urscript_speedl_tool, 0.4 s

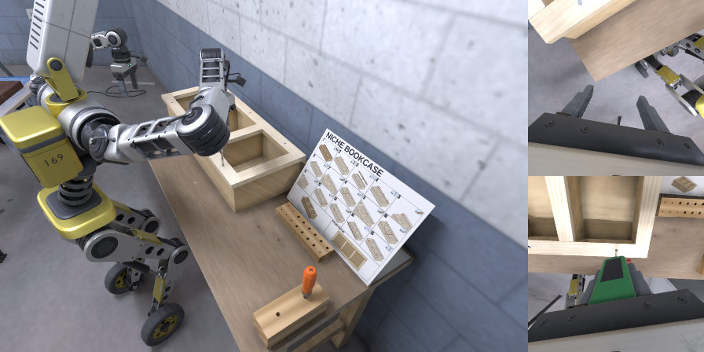R -136 498 791, 0 100 -1, 74 -1 -68, 42. L -563 556 1173, -3 100 -4, -15 -5 -99, 78. Base. Camera 810, 0 66 75, 100 -1 0

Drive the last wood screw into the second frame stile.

speedl(in_tool([0.000, 0.000, 0.006, 0.00, 0.00, 0.00]), a=5) # right
rq_move(181) # right
speedl(in_tool([0.000, 0.000, 0.000, 0.00, 0.00, 0.00]), a=5) # left
rq_move(75) # left
set_base([0.000, 0.000, 0.000])
